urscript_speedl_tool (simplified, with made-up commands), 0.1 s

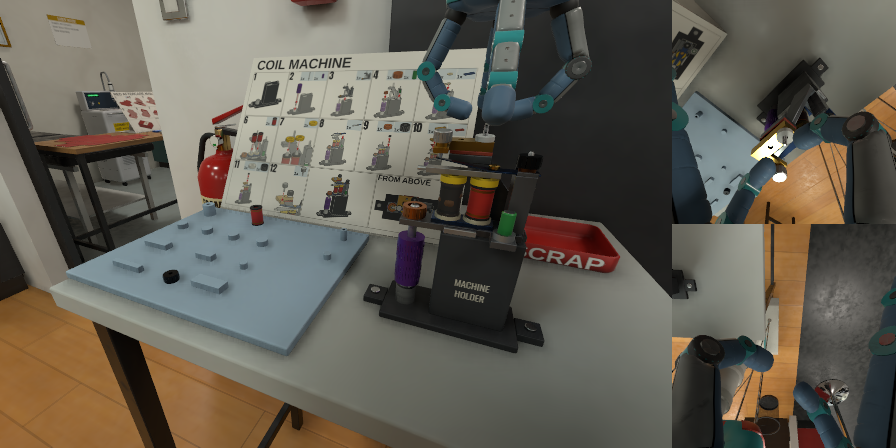R 355 -40 116, 0 100 0, 42 0 -91, 27, tips 0 -20 111, 94 0 110, 0 20 111, -94 0 110. L 125 24 266, 0 100 -1, 92 0 -38, 24, tips 0 19 111, 96 0 109, 0 -19 111, -96 0 108. Base. Head 22 24. Camera 212, 0 41 91, 100 0 0

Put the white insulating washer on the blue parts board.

right: speedl(in_tool([0.000, 0.000, 0.000, 0.00, 0.00, 0.00]), a=5)
right: rq_move(201)
right: set_thumb([0.000, 0.000, 0.000])
right: set_index([0.000, 0.000, 0.000])
right: set_middle([0.000, 0.000, 0.000])
right: set_ring([0.000, 0.000, 0.000])
left: speedl(in_tool([0.002, 0.000, 0.018, 0.00, 0.00, 0.00]), a=5)
left: rq_move(206)
left: set_thumb([0.000, 0.000, 0.000])
left: set_index([0.000, 0.000, 0.000])
left: set_middle([0.000, 0.000, 0.000])
left: set_ring([0.000, 0.000, 0.000])
set_base([0.000, 0.000, 0.00])
set_head([0.00, 0.00])
